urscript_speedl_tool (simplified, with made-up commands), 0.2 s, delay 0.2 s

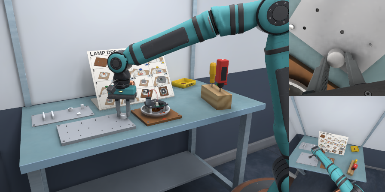R -98 380 906, 0 100 0, -99 0 17, 29. Base. Camera 410, -1 32 95, 100 3 0

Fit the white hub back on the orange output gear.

speedl(in_tool([-0.033, -0.051, -0.182, 0.00, 0.00, 0.20]), a=5)
rq_move(255)
set_base([0.000, 0.000, 0.00])
